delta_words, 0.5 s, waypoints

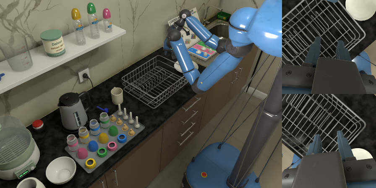R 172 837 1477, -47 88 -5, -11 0 99, 36. L 177 836 1351, -2 84 55, 100 6 -6, 36. Base. Camera 1152, -1 66 75, 100 1 0

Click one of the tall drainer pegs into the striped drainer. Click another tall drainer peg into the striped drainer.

R right 1 up 1 near 1 tipaway 0 L right 1 up 1 near 1 tipaway 0 B483581667
